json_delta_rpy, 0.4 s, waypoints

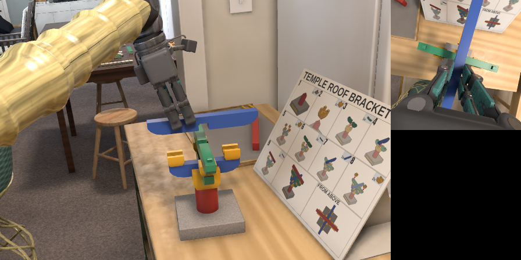R 586 -341 253, 28 -4 -96, -16 -99 0, 20. Camera 400 -1163 560, 23 90 -38, 96 -28 -7

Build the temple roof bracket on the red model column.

{"arm": {"position": {"x": -4.2, "y": -6.5, "z": -17.8}, "rotation": {"roll": -0.3, "pitch": 0.3, "yaw": 0.0}, "grip": 0.10}}
